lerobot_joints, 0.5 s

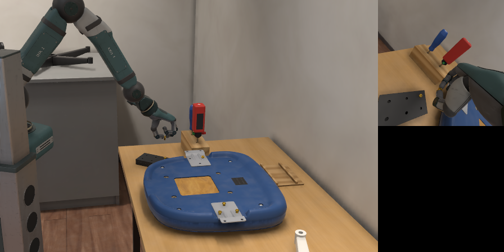R joints 55 29 122 -11 0, 376 -425 110, 4 -4 -100, 57 -82 5, 1, tips 17 34 106, 18 57 108, 7 43 71. Torso joints 560. Base. Camera -1284 -861 787, 92 19 -34, 21 -98 3
{"j1.pos": 55.0, "j2.pos": 29.1, "j3.pos": 121.5, "j4.pos": -10.8, "j5.pos": 0.5, "grip.pos": 1, "thumb_x.pos": 17.5, "thumb_y.pos": 34.4, "thumb_z.pos": 105.8, "index_x.pos": 18.5, "index_y.pos": 56.8, "index_z.pos": 107.8, "middle_x.pos": 6.6, "middle_y.pos": 43.4, "middle_z.pos": 70.7, "t1.pos": 560.2, "forward.pos": 0.0, "left.pos": 0.0, "turn_left.pos": 0.0}

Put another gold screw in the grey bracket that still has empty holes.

{"j1.pos": 66.3, "j2.pos": 35.3, "j3.pos": 109.0, "j4.pos": -4.3, "j5.pos": 0.1, "grip.pos": 0, "thumb_x.pos": 17.6, "thumb_y.pos": 35.7, "thumb_z.pos": 105.2, "index_x.pos": 18.4, "index_y.pos": 55.1, "index_z.pos": 106.9, "middle_x.pos": 6.5, "middle_y.pos": 43.3, "middle_z.pos": 71.4, "t1.pos": 560.2, "forward.pos": 0.0, "left.pos": 0.0, "turn_left.pos": 0.0}
